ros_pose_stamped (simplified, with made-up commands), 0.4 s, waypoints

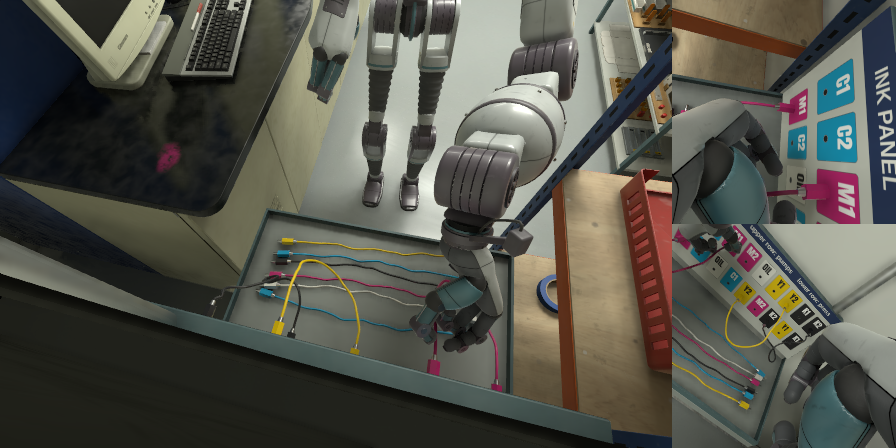R 528 -154 1119, 4 -25 -97, 99 -9 7, 11, tips 24 36 133, 26 79 135, 8 54 92. L 928 67 1004, 71 -49 -50, -1 -73 69, 17, tips 24 -32 133, 26 -84 135, 9 -55 93. Base. Camera 1015 -30 1539, -45 -14 -88, -15 99 -7
right_pose: {position: {x: 0.5278, y: -0.1543, z: 1.1191}, orientation: {x: 0.734, y: 0.667, z: -0.068, w: 0.106}}
right_gripper: {position: 0.0107}
right_thumb: {thumb_x: 0.0242, thumb_y: 0.0357, thumb_z: 0.1335}
right_index: {index_x: 0.0260, index_y: 0.0792, index_z: 0.1354}
right_middle: {middle_x: 0.0081, middle_y: 0.0544, middle_z: 0.0924}
left_pose: {position: {x: 0.9284, y: 0.0669, z: 1.0039}, orientation: {x: 0.856, y: 0.136, z: 0.361, w: 0.343}}
left_gripper: {position: 0.0170}
left_thumb: {thumb_x: 0.0240, thumb_y: -0.0320, thumb_z: 0.1333}
left_index: {index_x: 0.0255, index_y: -0.0841, index_z: 0.1352}
left_middle: {middle_x: 0.0088, middle_y: -0.0547, middle_z: 0.0928}
base: {forward: 0.0000, left: 0.0000, turn_left: 0.000}

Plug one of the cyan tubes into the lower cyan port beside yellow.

right_pose: {position: {x: 0.5595, y: -0.0915, z: 1.0531}, orientation: {x: 0.732, y: 0.681, z: 0.031, w: -0.002}}
right_gripper: {position: 0.0060}
right_thumb: {thumb_x: 0.0243, thumb_y: 0.0391, thumb_z: 0.1325}
right_index: {index_x: 0.0266, index_y: 0.0753, index_z: 0.1344}
right_middle: {middle_x: 0.0080, middle_y: 0.0544, middle_z: 0.0925}
left_pose: {position: {x: 0.8771, y: 0.0838, z: 1.0273}, orientation: {x: 0.872, y: 0.102, z: 0.346, w: 0.330}}
left_gripper: {position: 0.0167}
left_thumb: {thumb_x: 0.0244, thumb_y: -0.0308, thumb_z: 0.1337}
left_index: {index_x: 0.0255, index_y: -0.0844, index_z: 0.1353}
left_middle: {middle_x: 0.0088, middle_y: -0.0547, middle_z: 0.0912}
base: {forward: 0.0000, left: 0.0001, turn_left: 0.000}
